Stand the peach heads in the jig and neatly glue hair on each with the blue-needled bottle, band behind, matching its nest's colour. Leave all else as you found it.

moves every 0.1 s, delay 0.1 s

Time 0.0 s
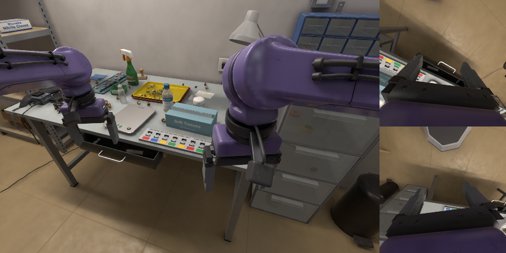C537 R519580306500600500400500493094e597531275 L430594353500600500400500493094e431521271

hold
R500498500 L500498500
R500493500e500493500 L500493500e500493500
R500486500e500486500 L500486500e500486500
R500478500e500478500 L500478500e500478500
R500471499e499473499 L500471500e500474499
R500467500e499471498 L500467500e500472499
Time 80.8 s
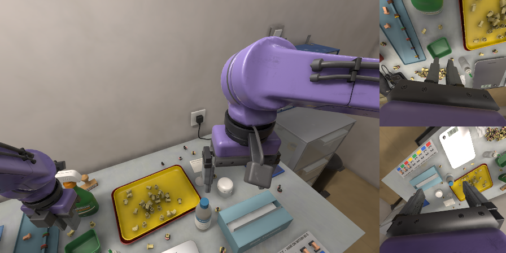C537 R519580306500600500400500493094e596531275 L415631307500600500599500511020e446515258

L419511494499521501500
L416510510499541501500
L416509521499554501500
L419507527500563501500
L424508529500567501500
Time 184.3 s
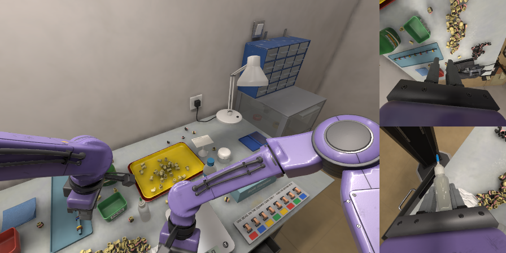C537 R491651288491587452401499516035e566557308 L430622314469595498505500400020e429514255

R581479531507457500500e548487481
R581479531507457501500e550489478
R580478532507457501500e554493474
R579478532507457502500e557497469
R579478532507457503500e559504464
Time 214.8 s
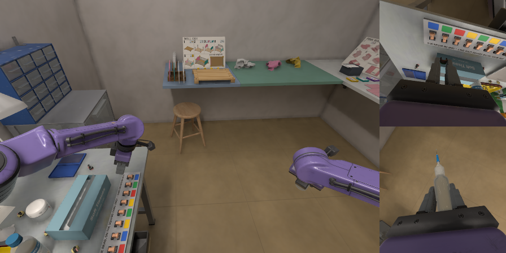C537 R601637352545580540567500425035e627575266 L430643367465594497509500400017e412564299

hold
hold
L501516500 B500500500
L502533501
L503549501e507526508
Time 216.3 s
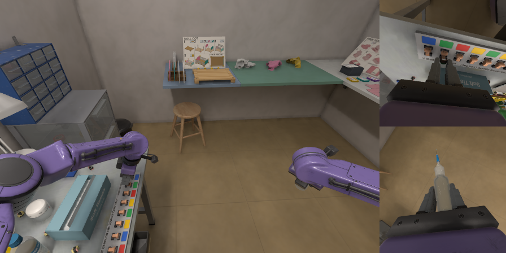C537 R600637352545580540567500425035e627575266 L431662367465594497508500400017e415574301

L501508500
L501507500
L501507500
L500508500
L500506500
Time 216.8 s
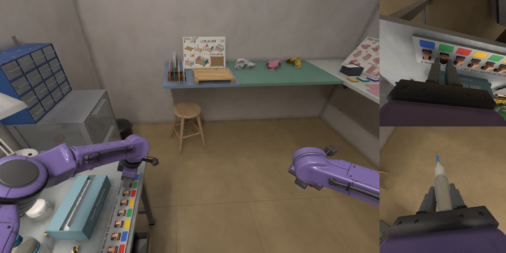C537 R600637352545580540567500425035e627575266 L431665367465594497508500400017e416576302

hold
hold
L500500500
hold
hold
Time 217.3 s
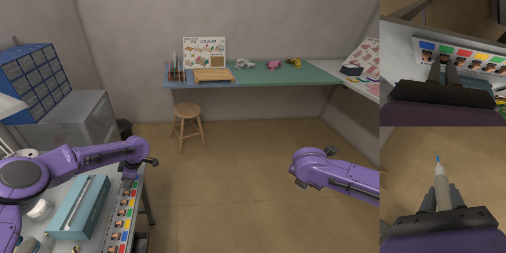C537 R601637352545580540567500425035e627575266 L431666367465594497508500400017e417576302

hold
L500500500
hold
hold
hold
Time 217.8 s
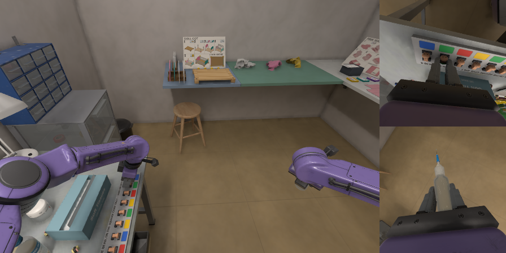C537 R601637352545580540567500425035e627575266 L431666367465594497508500400017e417576302

L500500500500500500510
hold
hold
hold
hold
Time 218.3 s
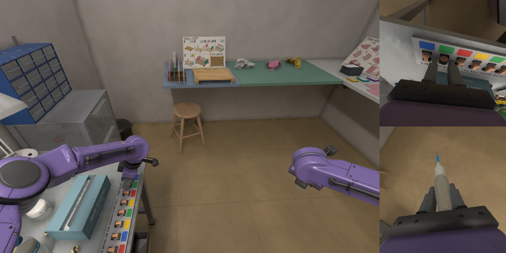C537 R600637352545580540567500425035e627575266 L431666367465594497508500400027e417576302

L500498500
L501494499
L501489499
L501484499
L498479497500506500500
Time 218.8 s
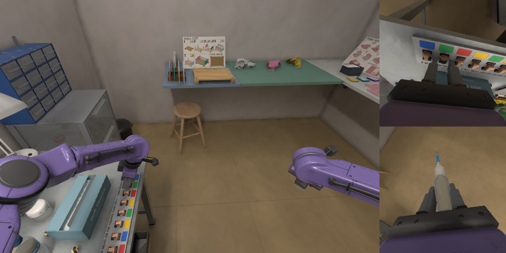C537 R600637352545580540567500425035e627575266 L431665367465594497508500400027e416575302

L494477493500516500500
L488470485500533500500e460471479
L482461477500550500500e440466464
L479457471500563500500e425472450
L478461467500570500500e420486440
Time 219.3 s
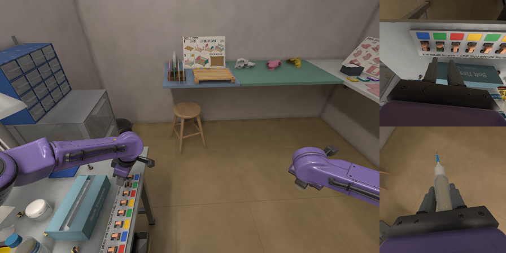C537 R600637352545580540567500425035e626575265 L428655363465594507481500402027e406566296

L479470465500572500500e422502433
L480477464499573500500e428514427
L480480463499574500500e436524422
L480481462499574500500e447531421
L480481461500574500500
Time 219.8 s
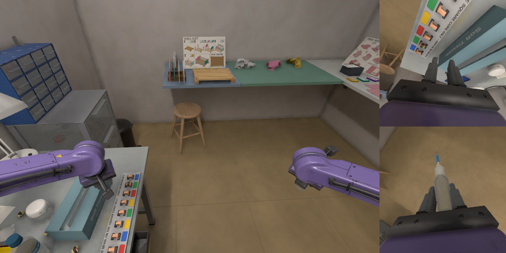C537 R601637352545580540567500425035e627575266 L420643350486594532409500459027e377565271

L480481459500574500500
L480481459500574500500
L480481457500574500500
L479481456499574500500
L478481455499574500500
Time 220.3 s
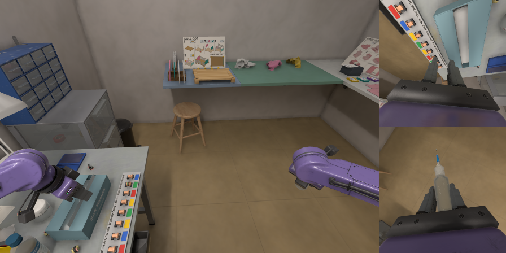C537 R601637352545580540567500425035e627575266 L412635334518594529416499555027e364577244

L476480455499574499500
L475480454499574499500
L473479454499574499500
L472481454499574500500
L471485454499575500500
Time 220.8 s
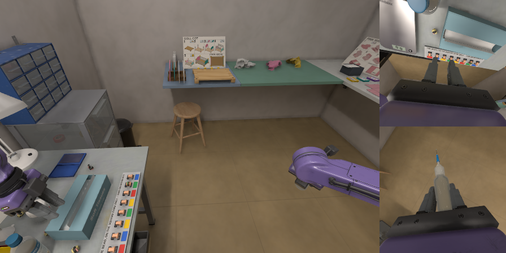C537 R601637352545580540567500425035e627575266 L403627317534594501500499600027e363582235

L470491455499575501500
L471496460499567501500
L476498468499555501500
L483499479499537500500
L490499488498521500500
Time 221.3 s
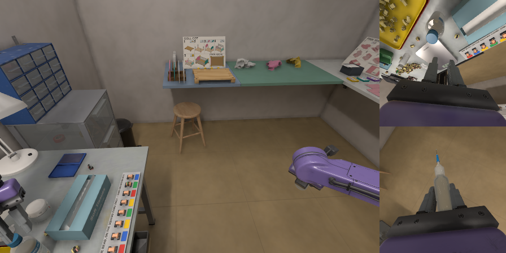C537 R601637352545580540567500425035e627575266 L392624300520594474581499559027e363583233

hold
hold
hold
hold
B500500501
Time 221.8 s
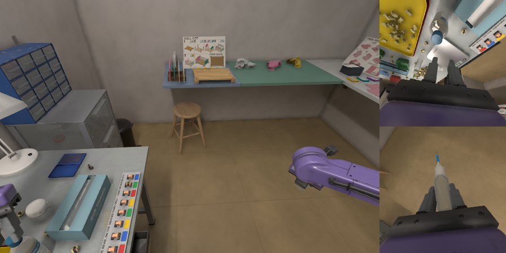C537 R600637352545580540567500425035e627575265 L390623297515594469590500543027e363583233

B501500505
B503500513
B505500522
R499500501 B507500532
B509500540
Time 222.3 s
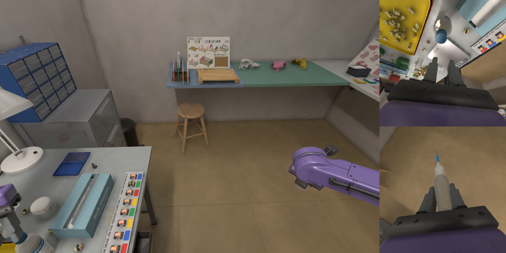C537 R600637352545580540567500425035e626575266 L390623297515594469590500543027e363583233

L499500499 B511500548
R499500501 B513501555
B514501563
R498499501 B516501569
B517501574
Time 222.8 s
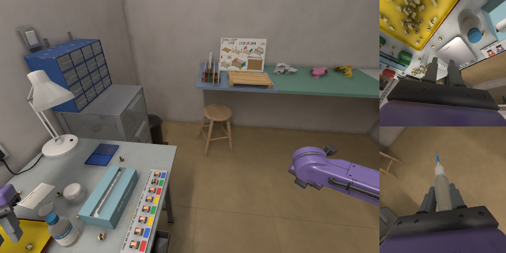C537 R600637352545580540567500425035e626575266 L390623297515594469590500543027e363583233

L499500499 B518501579
R499500500 B518502583
B519502586
B520502588
B520502588
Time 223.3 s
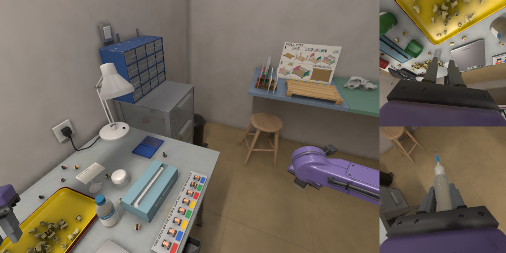C537 R600637352545580540567500425035e626574266 L390623297515594469590500543027e363583233

B520502589
B520502588
B520502587
B519502584
B518502580
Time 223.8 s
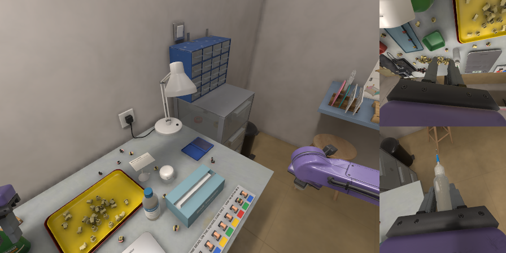C537 R600637352545580540566499425035e626574266 L390623297515594469590500543027e363583233

B517502575
B516501570
L500500500 B515501565
B513501558
B511501552
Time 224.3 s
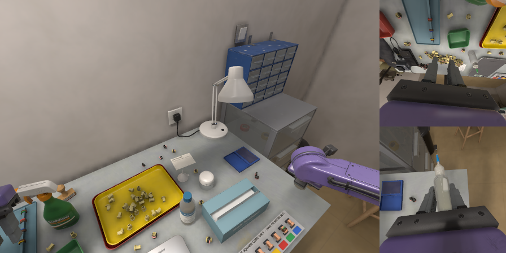C537 R600637352545580540566499425035e626574266 L390623297515594469590500543027e363583233

R501499499 B509501543
L501499500 B508501535
B506501526
R501500499 B504501517
R502500499 L501500501
